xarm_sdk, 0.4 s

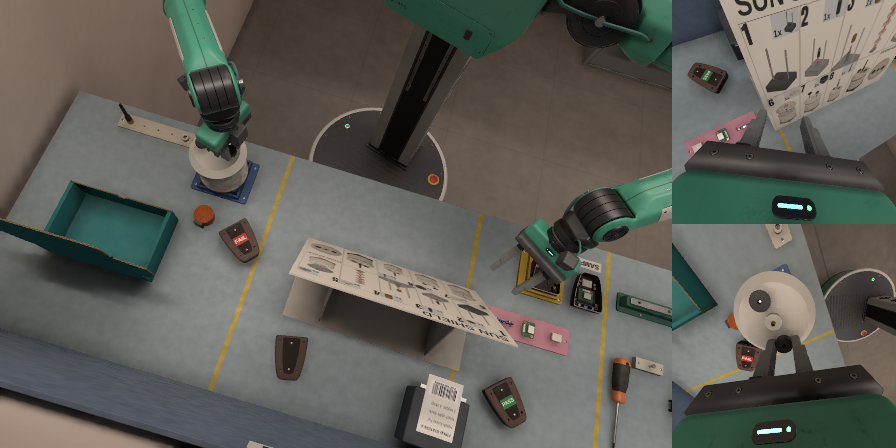R 542 -223 165, 0 1 -100, -100 -2 0, 24. L 465 398 202, 54 -19 -82, -32 -95 1, 50. Base. Camera 849 134 1030, -32 -9 -94, -54 84 11
right.set_servo_cartesian([541.7, -223.2, 164.6, 180.0, 0.8, -88.9])
right.set_gripper_position(183)
left.set_servo_cartesian([465.1, 398.0, 202.3, 179.3, -34.6, -18.2])
left.set_gripper_position(390)
base.move(0.0, 0.0, 0.0)

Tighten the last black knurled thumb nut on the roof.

right.set_servo_cartesian([541.7, -222.7, 164.8, 179.9, 0.7, -82.3])
right.set_gripper_position(260)
left.set_servo_cartesian([465.1, 397.7, 202.3, 179.3, -34.7, -18.1])
base.move(-0.1, -0.1, 0.0)
